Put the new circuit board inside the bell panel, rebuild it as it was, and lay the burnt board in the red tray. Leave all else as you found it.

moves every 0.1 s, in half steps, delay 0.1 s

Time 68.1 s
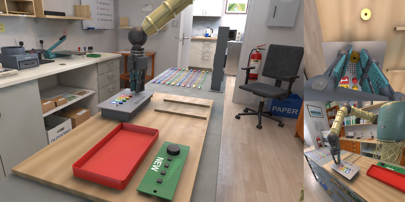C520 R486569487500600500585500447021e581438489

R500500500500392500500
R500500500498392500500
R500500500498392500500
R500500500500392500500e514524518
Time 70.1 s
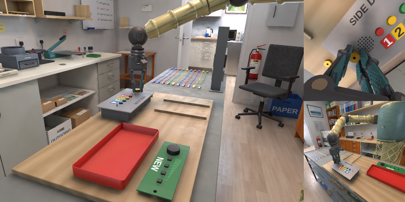C520 R486569487500600499402500478021e594463505

R500500500502398500500
R500500500502396500500
R500500500500396500500
R500500500500408500500
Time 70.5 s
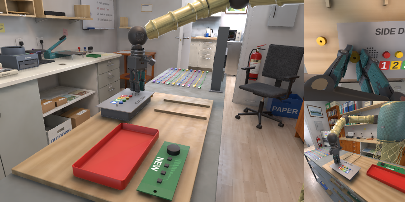C520 R486569487500600500446500416021e595465505

R500500500500444500500
R500500500500480500500
hold
hold
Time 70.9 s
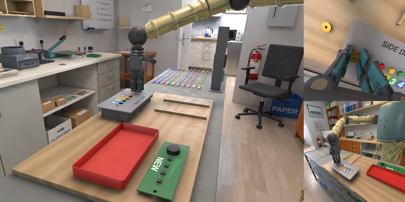C520 R486569487500600500478500402021e596466506

R500500500500500500517
hold
hold
hold
